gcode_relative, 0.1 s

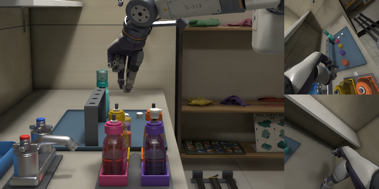R 568 -258 394, 0 0 -100, 100 0 0, 96, tips 15 -12 123, 21 106 124, 4 106 125, -13 107 122, -28 104 102. L 462 417 189, 13 3 -99, -46 89 -3, 13, tips 14 -32 124, 23 -61 126, 5 -60 125, -10 -43 56, -22 -42 51. Base. Camera 244 1483 377, 16 -97 -19, -99 -17 0

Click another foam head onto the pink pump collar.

T2 G91 G1 X-0.8 Y25.4 Z5.3 A-0.2 B-0.1 C-5.0 S0.0
